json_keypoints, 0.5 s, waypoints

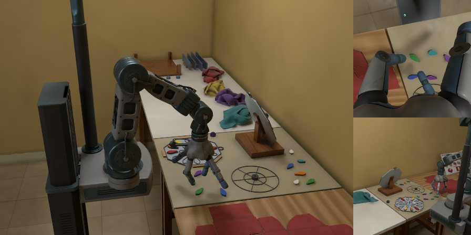R 333 -128 84, -1 0 -100, 82 58 0, 48, tips 0 -34 157, 124 0 138, 0 33 157, -124 0 138. Base. Camera 20 -1304 884, 17 89 -42, 98 -19 0
{"arm": {"points": [333.3, -127.9, 204.1, 304.8, -147.5, 84.2, 360.4, -108.3, 83.9], "thumb": [0.0, -33.6, 157.3], "index": [123.7, 0.0, 138.4], "middle": [0.0, 33.4, 157.1], "ring": [-123.9, 0.0, 138.2]}, "base": [0.0, 0.0, 0.000]}

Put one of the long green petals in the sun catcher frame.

{"arm": {"points": [340.4, -118.1, 150.2, 317.1, -142.1, 30.0, 364.6, -93.3, 30.4], "thumb": [0.0, -33.8, 157.2], "index": [123.9, 0.0, 138.1], "middle": [0.0, 33.6, 157.1], "ring": [-124.0, 0.0, 138.5]}, "base": [0.0, 0.0, 0.001]}
